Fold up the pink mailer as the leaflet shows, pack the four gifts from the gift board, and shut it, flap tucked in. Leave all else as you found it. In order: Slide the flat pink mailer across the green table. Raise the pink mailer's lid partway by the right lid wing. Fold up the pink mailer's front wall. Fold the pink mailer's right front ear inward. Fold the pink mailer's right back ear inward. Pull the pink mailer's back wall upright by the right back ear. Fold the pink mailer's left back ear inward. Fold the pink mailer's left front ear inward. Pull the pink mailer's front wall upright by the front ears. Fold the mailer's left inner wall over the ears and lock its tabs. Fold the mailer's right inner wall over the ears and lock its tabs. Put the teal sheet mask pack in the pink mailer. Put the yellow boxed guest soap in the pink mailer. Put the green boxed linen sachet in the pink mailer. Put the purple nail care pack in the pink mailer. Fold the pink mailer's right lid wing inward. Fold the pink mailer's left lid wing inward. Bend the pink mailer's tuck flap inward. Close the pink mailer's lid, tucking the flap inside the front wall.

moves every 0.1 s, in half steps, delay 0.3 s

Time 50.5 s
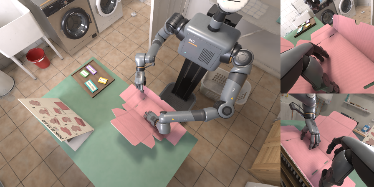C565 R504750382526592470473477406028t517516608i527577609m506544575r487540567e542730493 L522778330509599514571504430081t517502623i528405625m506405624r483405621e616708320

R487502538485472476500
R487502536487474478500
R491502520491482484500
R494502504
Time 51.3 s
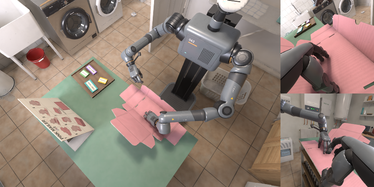C565 R502749395554578469494467406028t517516608i527577609m506544575r487540567e536727495 L522778330509599514571503430081t517502623i528405625m506405624r483405621e616708320

hold
R494506494
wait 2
Lm500501502
hold
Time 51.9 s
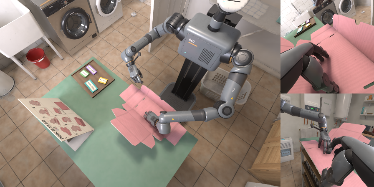C565 R502749395554578469494467406028t517516608i527577609m506544575r487540567e536727495 L522778330509599514571503430080t517502624i528405625m506405625r483405621e616708320

Lt497492500
Rt500498504i500505506m500500506r500500502
Rt500490512i501515514m500508527r501498516
Rt500479514i502524513m500535545r499518544
R494504496t500475509i502522507m500559541r497549552 Lm500502501
Rm500554522r495565536 Lt497492501
Rm500531505r496545512
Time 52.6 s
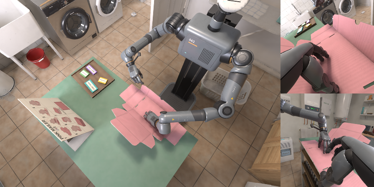C565 R502749395554579469494467406050t516506620i528593623m506552603r487539586e536727495 L522778330508599514572504430081t517502623i528405625m506404625r483405621e616708320

Rt501497499i500501500m500512499r498520499
Rr499510498
hold
Rt500499500
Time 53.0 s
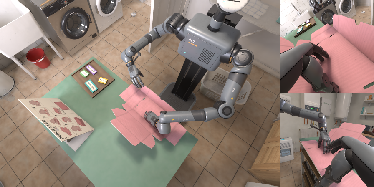C565 R502750395554578469494467406096t517488622i529606624m506605625r483600622e536727495 L522778330509599514572503430081t517502623i528405625m506405624r483405621e616708320

Lt497491501
hold
Lm500502502
R496508494t500503501i500497501m500497500r500497500
